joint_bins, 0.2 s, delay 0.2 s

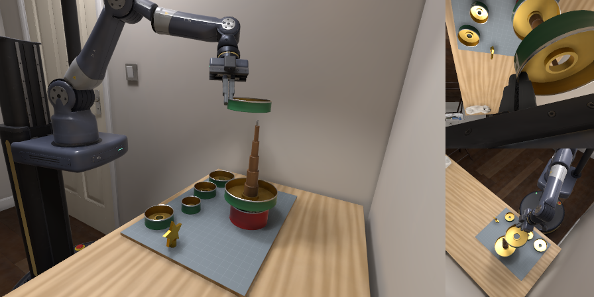R joints -7 42 56 -30 78 84, 641 -41 1125, 16 -47 -87, 95 31 1, 3. Torso joints 542. Camera 780 -694 1177, -21 94 -28, 97 24 6

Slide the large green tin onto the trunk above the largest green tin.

133 137 117 126 130 128 0 128
